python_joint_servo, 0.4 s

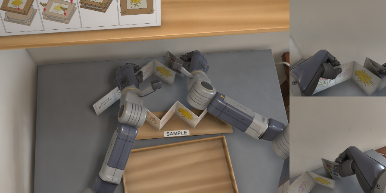R joints 24 66 -76 78 15 -72 113, 687 -105 118, 48 35 -80, 68 -73 8, 0, tips 15 39 123, 21 49 125, 2 49 124, -13 48 122, -28 49 109. L joints 11 43 -41 81 2 -59 69, 678 48 120, 41 -45 -80, -88 -42 -22, 0, tips 15 -41 123, 21 -52 126, 4 -52 125, -12 -50 121, -28 -50 110. Torso joints 528. Base. Camera 180 133 1229, 34 -7 -94, -20 -98 0
right.servo_j([0.423, 1.145, -1.327, 1.368, 0.267, -1.252, 1.965])
right.gripper.move(0.000)
right.move_thumb(0.015, 0.039, 0.123)
right.move_index(0.021, 0.049, 0.125)
right.move_middle(0.002, 0.049, 0.124)
right.move_ring(-0.013, 0.048, 0.122)
right.move_little(-0.028, 0.049, 0.109)
left.servo_j([0.196, 0.751, -0.709, 1.415, 0.043, -1.036, 1.208])
left.gripper.move(0.000)
left.move_thumb(0.015, -0.041, 0.123)
left.move_index(0.021, -0.052, 0.126)
left.move_middle(0.004, -0.052, 0.125)
left.move_ring(-0.012, -0.050, 0.121)
left.move_little(-0.028, -0.050, 0.110)
torso.move(0.528)
base.move(0.000, 0.000, 0.000)

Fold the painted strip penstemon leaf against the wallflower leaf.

right.servo_j([0.266, 1.154, -1.249, 1.282, 0.265, -1.406, 2.108])
right.move_thumb(0.017, 0.072, 0.105)
right.move_index(0.018, 0.027, 0.112)
right.move_middle(0.005, 0.040, 0.119)
right.move_ring(-0.012, 0.044, 0.120)
left.servo_j([0.197, 0.751, -0.710, 1.415, 0.044, -1.034, 1.206])
left.move_thumb(0.018, -0.075, 0.105)
left.move_index(0.018, -0.024, 0.110)
left.move_middle(0.004, -0.048, 0.123)
left.move_ring(-0.011, -0.047, 0.119)
